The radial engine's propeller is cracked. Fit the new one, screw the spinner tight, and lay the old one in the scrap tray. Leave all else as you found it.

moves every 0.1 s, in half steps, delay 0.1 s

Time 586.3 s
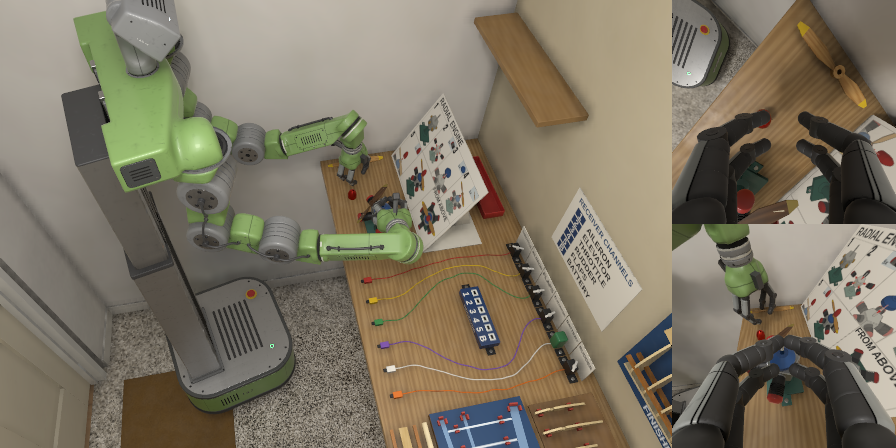C554 R541799479498547588600500503000t518493646i518508647m482514646r482486646e464772429 L518824540510597521567478571030t518523646i518477646m482477646r482523646e434780524

R514516392500526500500m500496501r500504501 L503510532531556494500
R513530398500528500500m500496500r500504500 L503510532531556494500
R514546407500528500500m500495500r500505500 L505510533531556494500
R511564428499520502500m500495500r500505500 L506512531537552501500
R507572451m500495500r500505500 L506512531543548506500
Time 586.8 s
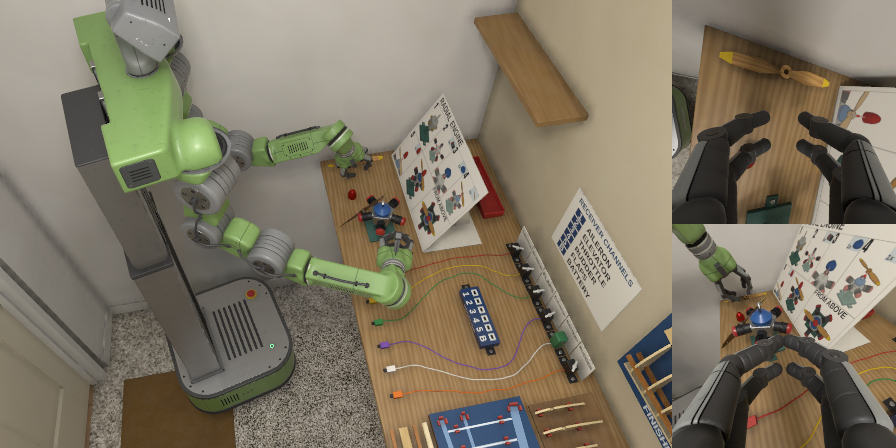C554 R545805455517547587598500481000t518494647i518507648m482509647r482491647e461774424 L521826549528589536589462525030t518523646i518477646m482477646r482523646e426786524

R503570473t500505498i500493497m500497498r500503498 L506512529546544510500
R502556486t500506497i500492496m500496497r500504497 L506512531547542513500
R499540493498500499500i500492497 L506510531547542513500
R497526497 L506510531547544513500
R496518498t500505498m500496499r500504499 L504510530546542510500
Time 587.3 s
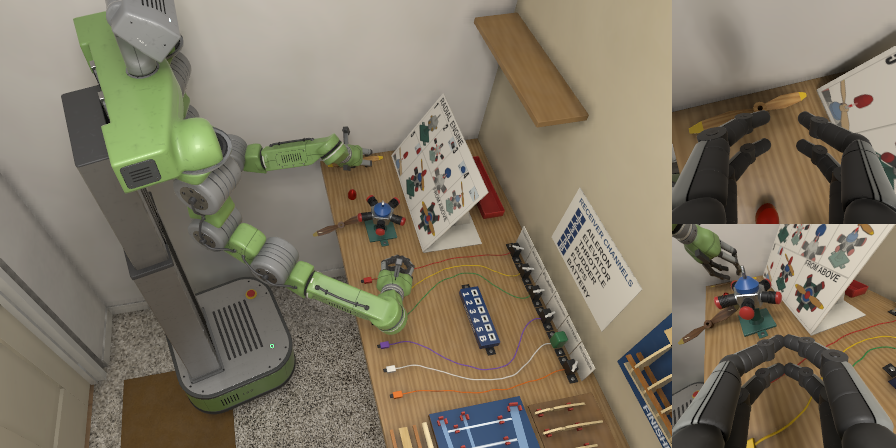C554 R547821448520547586597500477000t518494647i518506647m482506646r482494646e463778421 L523829559540572557591474467030t518523646i518477646m482477646r482523646e419790524

R499510497i500493497 L503510528542538510500
R499506497t500504498 L503508521533530509500
L502506514526522505500
L500504509518516504500
Ri500494497 L499502506513510501500
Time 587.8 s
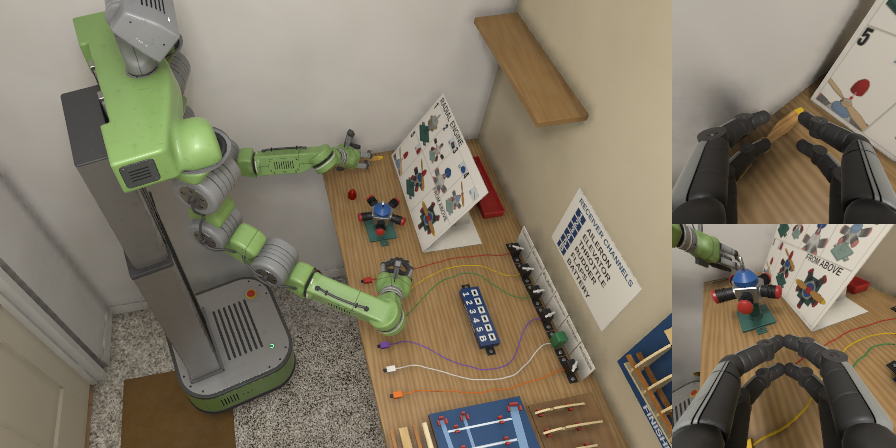C554 R547823448520547586597500477000t518494647i518506647m482506646r482494646e463779421 L525830566552558563579495439030t518523646i518477646m482477646r482523646e414793524

Rt500504498 L498502504508506501500
hold
L499502497502502501500
Ri500495497
Rt500503498
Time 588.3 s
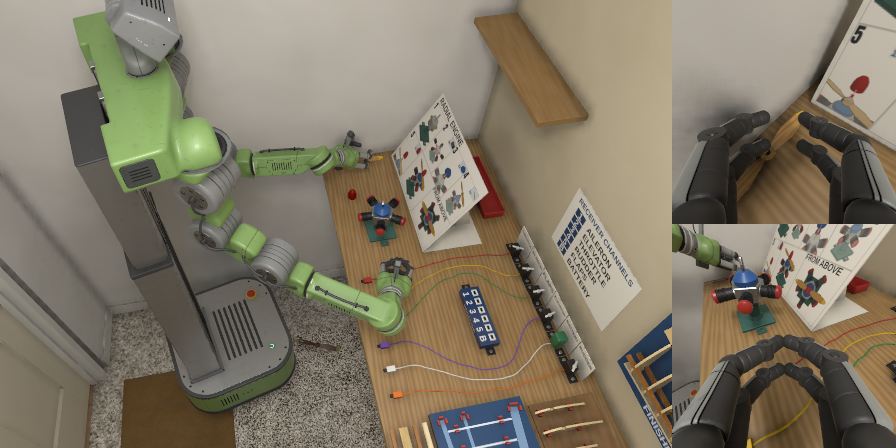C554 R547823448520547586597500477000t518494647i518506647m482506646r482494646e463779421 L525830567555554564576500435030t518523646i518477646m482477646r482523646e412793525

hold
Ri500495498
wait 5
L500500496
hold
Rt500503498i500496498 L498500495
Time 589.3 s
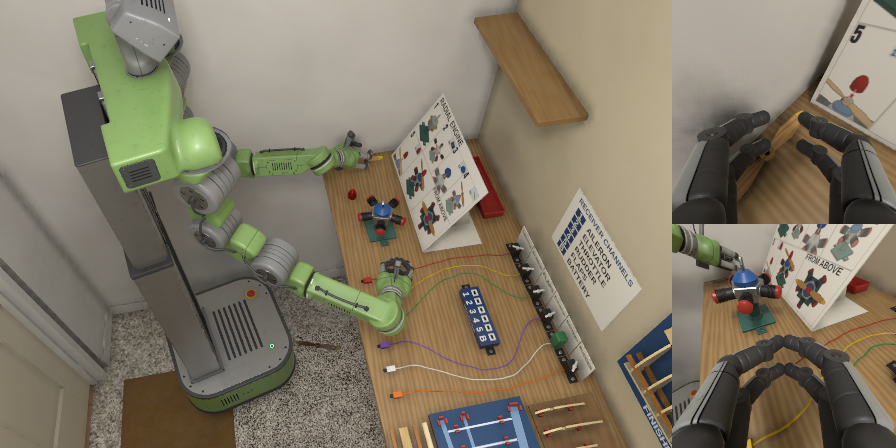C554 R547823448520547586597500477000t518494646i518506646m482506646r482494646e463779421 L526831567555554564576500435030t518523646i518477646m482477646r482523646e412793525

hold
R496502494t500502498m500497498r500503498
R489502480496498500500t500497499i500502499m500502499r500498499
R481504460491494500500t500487501i500512501m500510501r500490501
R471504434487492501500t500482501i500519501m500516501r500484501
R460506414480488500500i500517501
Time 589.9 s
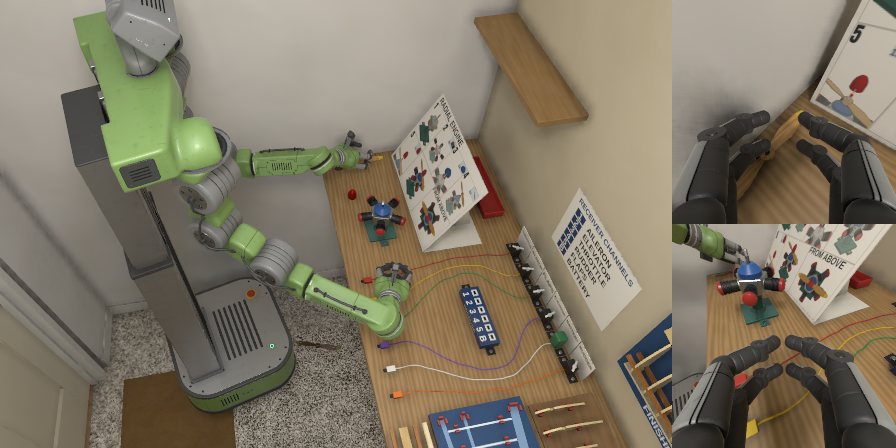C554 R544823443518551584598499480010t518486646i518512646m482512646r482488646e463778420 L525831567555554564576500435030t518523646i518477646m482477646r482523646e412793525

R454508402476486500500i500510500
R452508397476486500500t500498500i500503500
R450508396476486500500t500501500
R450506396473486501500e502492481 L499500497
R450508396475486502500i500499500
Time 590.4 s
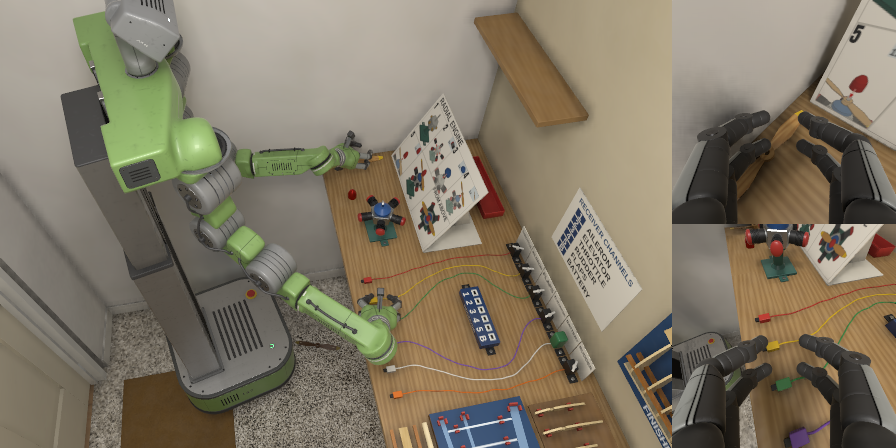C554 R532825417510567573599495491033t518475647i518525647m482523647r482477647e462774413 L525831567555554564576500435030t518523646i518477646m482477646r482523646e412793525

R452508397475486502500
R452508397473486501500e503482484
R451510394473484501500t500501500i500499500e500476485 Le515494507
R451510394474484499500
R452510397474486499500
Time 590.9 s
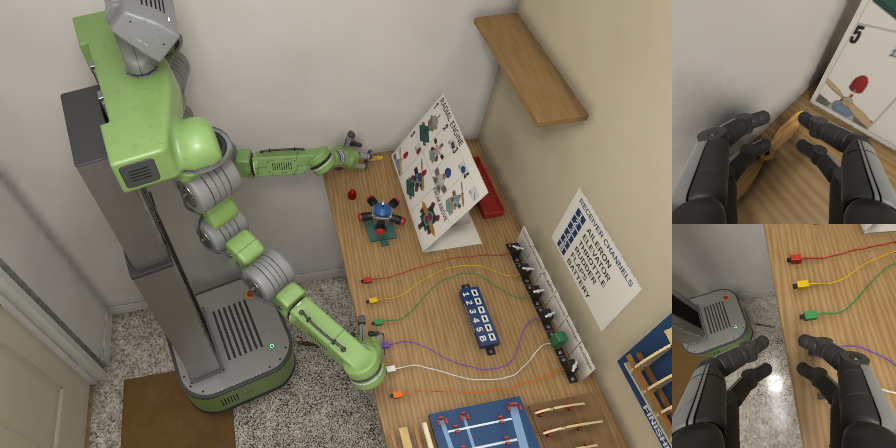C554 R518827390501582557600495505031t518476646i518524647m482523647r482477647e461770405 L525831567555554564576500435030t518523646i518477646m482477646r482523646e412793525

R452510397473486501500
R452510397473486501500
R452510397473486501500
R456510403476486500500e495498491 Le513500506
R464510420480488500500
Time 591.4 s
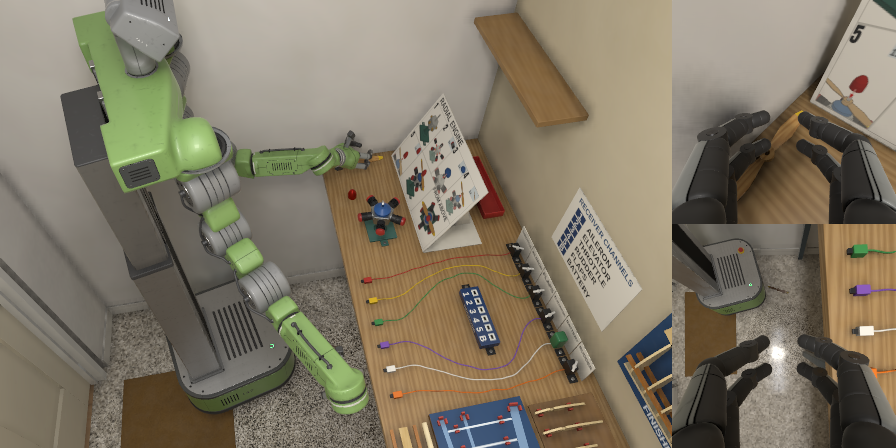C554 R505829364496593537598497518030t518477646i518523647m482523647r482477647e459771398 L525831567555554564576500435030t518523646i518477646m482477646r482523646e412793525

R471510438484492501500
R480508456488494501500
R489506471491496500500
R494504480
R496506485
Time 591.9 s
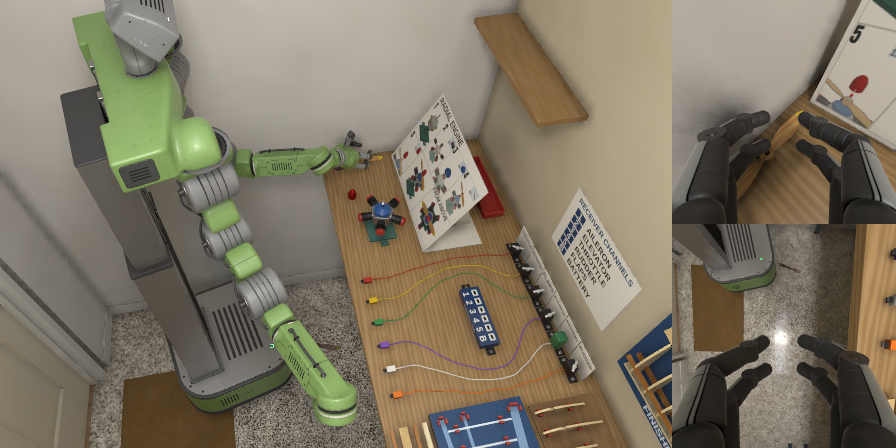C554 R499830351494596526597500524030t518477646i518523647m482523647r482477647e458771395 L525830567555554564576500435030t518523646i518477646m482477646r482523646e412794525

R498504490498500499500
hold
hold
hold
hold
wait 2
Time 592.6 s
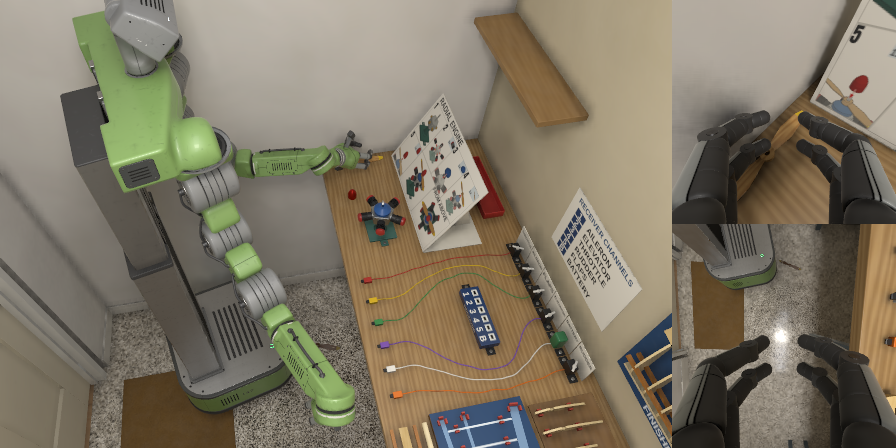C554 R499830350494597525597500524030t518477646i518523647m482523647r482477647e458772395 L525830567555554564576500435030t518523646i518477646m482477646r482523646e412794525

hold
hold
R502508495
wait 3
L497514497
L496526498500498500500
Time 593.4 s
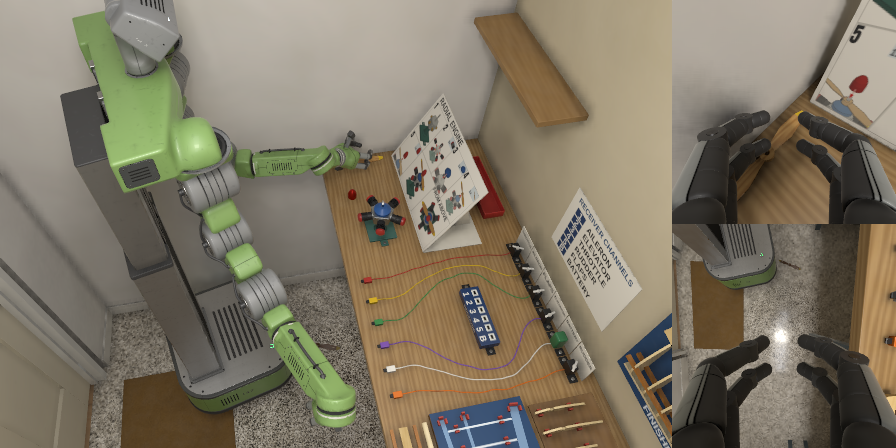C554 R499831350494597525597500524030t518477646i518523647m482523647r482477647e458772394 L525831567555554564576500435030t518523646i518477646m482477646r482523646e412794525

L496528498
L497522497
L500516491
L500510485
L502504481
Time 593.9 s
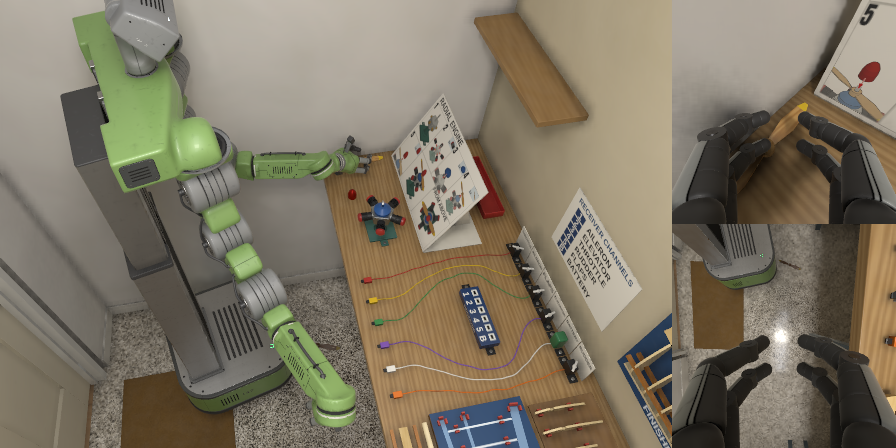C554 R499831350494597525597500524030t518477646i518523647m482523647r482477647e458772394 L525836567554554564576500435030t518523646i518477646m482477646r482523646e413794525

L501502478
L501498478
L501492483m500501500
L494484495
L483480508
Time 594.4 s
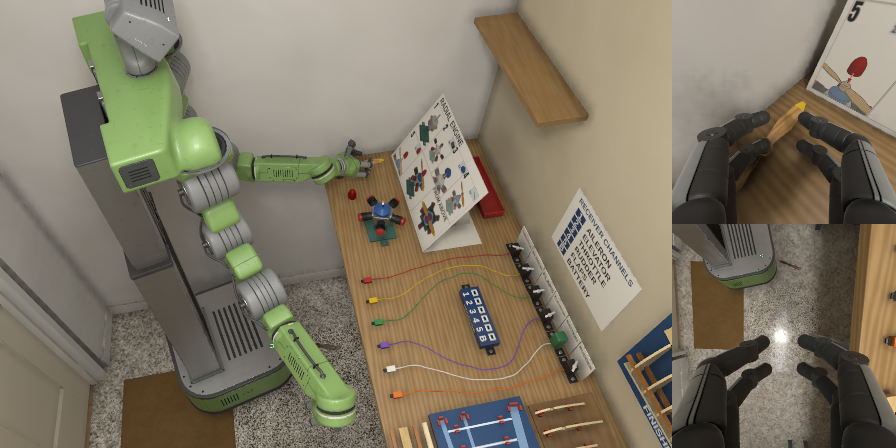C554 R499831350494597525597500524030t518477646i518523647m482523647r482477647e458772394 L526836563554554564576500435030t518523646i518477646m482476646r482523646e414794524

L478484514
L477492516
L485496509
hold
hold
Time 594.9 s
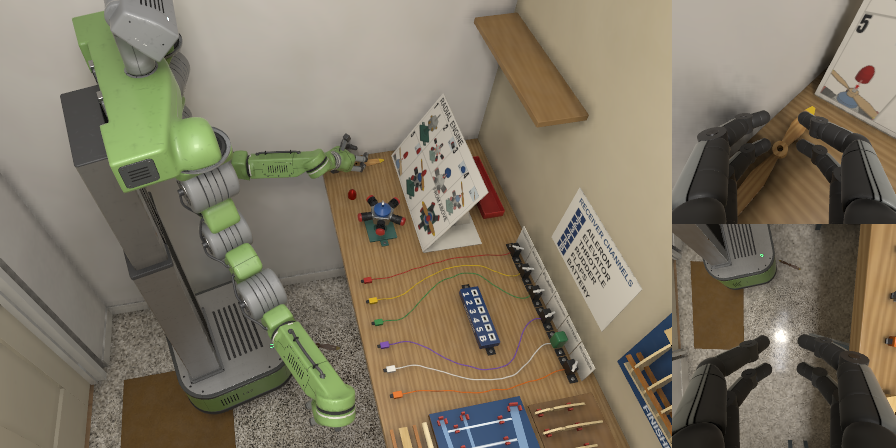C554 R499831350494597525597500524030t518477646i518523647m482523647r482477647e458772394 L522833566554555564576500435030t518523646i518477646m482477646r482523646e409795525

hold
hold
hold
L496510500500498500500
L495520502
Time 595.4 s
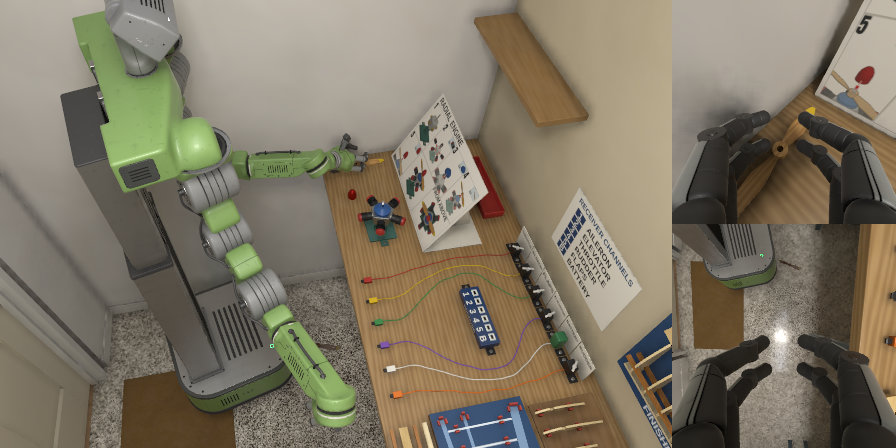C554 R499831350494597525597500524030t518477646i518523647m482523647r482477647e458772394 L522833566554554564576500435030t518523646i518477646m482477646r482523646e409794524

L497522503500498500500
L498518499
L499518497
L499516497
hold
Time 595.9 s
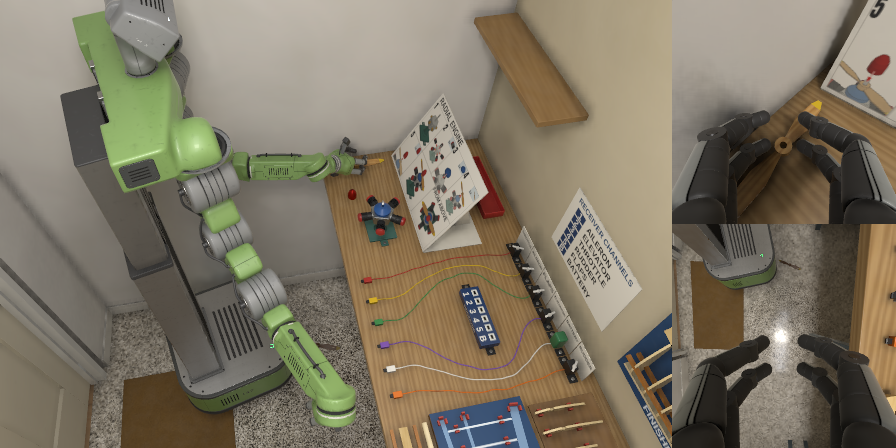C554 R499831350494597525597500524030t518477646i518523647m482523647r482477647e458772394 L521838567553555565577500436030t518523646i518477646m482477646r482523646e410795525

L497502497
hold
Lt500495500i500504500m500504500r500496500
hold
Lt500495500m500504500
Lt500495500i500504500m500504500r500496500
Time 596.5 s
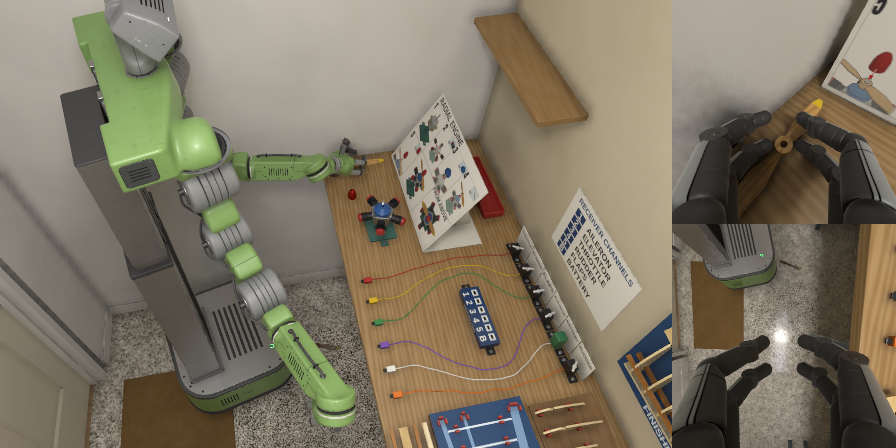C554 R499831350494597525597500524030t518477646i518523647m482523647r482477647e458772394 L521839567553555565577500436024t518519646i518479646m482479646r482521646e409795525

Lt500496500i500504500m500504500r500496500
Lt500496500m500504500r500496500
Lt500496500i500504500m500499500r500501500
Lt500496500i500504500m500499500r500501500
Lt500496500
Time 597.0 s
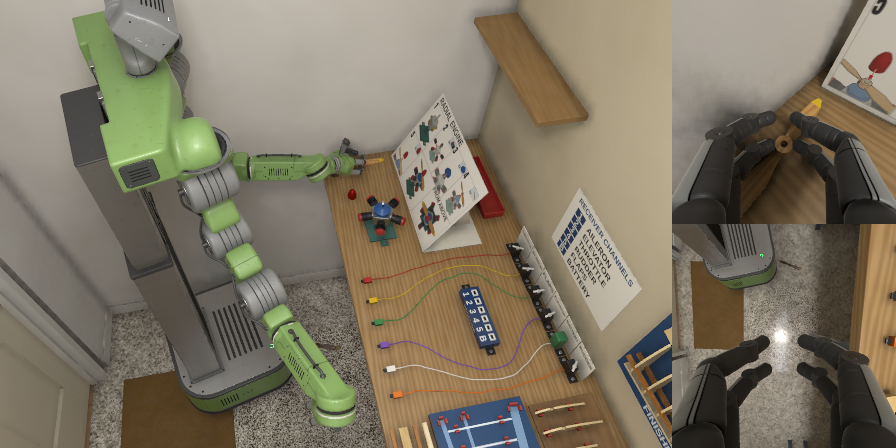C554 R499831350494597525597500524030t518477646i518523647m482523647r482477647e458772394 L521839567553555565577500436013t518513646i518484646m482482647r482518647e409795525

Lt500496500i500504500
Lt500496500i500504500
Lt500496500i500504500
Lt500496500i500504500
Lt500498500i500504500
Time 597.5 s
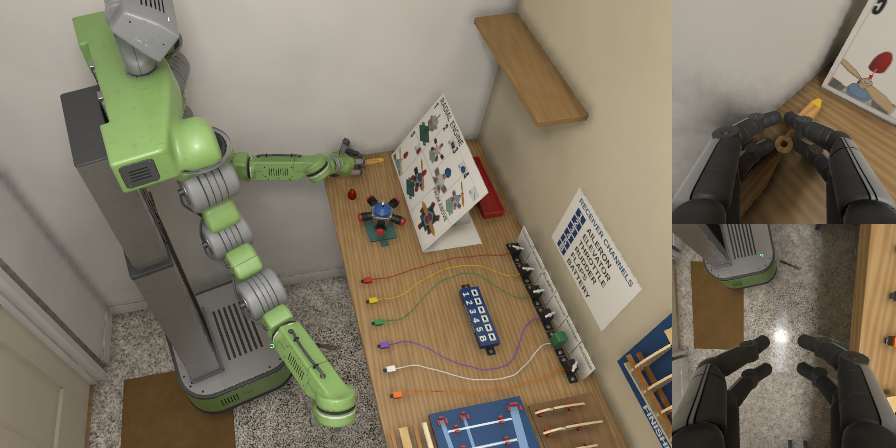C554 R499831350494597525597500524030t518477646i518523647m482523647r482477647e458772394 L521839567553555565577500436001t518506646i518490646m482482647r482519647e409795525

Li500504500
Li500505500
Lt500497499i500504498m500504499r500496499
Lt500495498i500505497m500506498r500494498
hold
hold
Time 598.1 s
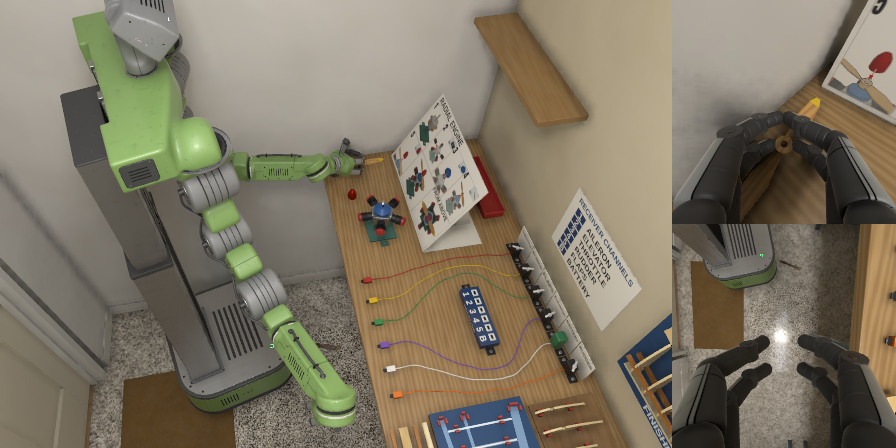C554 R499831350494597525597500524030t518477646i518523647m482523647r482477647e458772394 L521839567553555565577500436000t518504647i518492646m482483646r482517646e409795525

Li500505498r500496499
L498490495
L498474495
L503458484t500497498m500504499
L508450462i500504498
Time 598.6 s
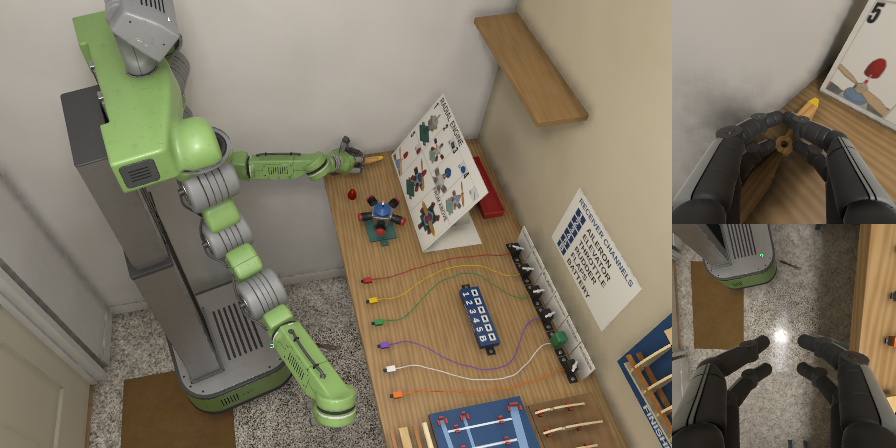C554 R499831350494597525597500524030t518477646i518523647m482523647r482477647e458772394 L521835567553555564577500436000t518504647i518492646m482484646r482517646e409795525

L516444437
L518444416
L522446407
L524446403500498500500
L524444403
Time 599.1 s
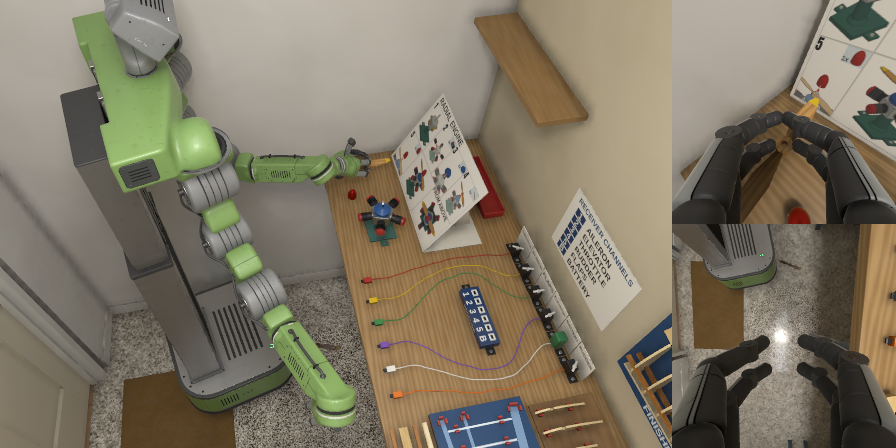C554 R499831350494597525597500524030t518477646i518523647m482523647r482477647e458772394 L526821548553554565577500436000t518504646i518492646m482484646r482517646e414792521

L521446404t500498499
L521446404
L521446404
L524444403
L524444403
